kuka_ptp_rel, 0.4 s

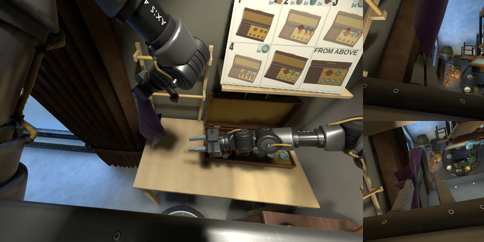R joints 72 40 -115 114 5 8 -122, 416 -16 234, 1 95 -31, -100 1 0, 40. L joints 134 -13 -138 112 -75 20 77, 506 203 425, 29 69 -67, -92 39 0, 2. Torso joints 889. Base. Head 5 52. Camera 126 6 758, 62 5 -78, 8 -100 0

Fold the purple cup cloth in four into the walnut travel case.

L: PTP_REL {A1 -0.06, A2 0.30, A3 -0.16, A4 0.21, A5 0.04, A6 -0.30, A7 -0.02}
L: GRIP(3.9)
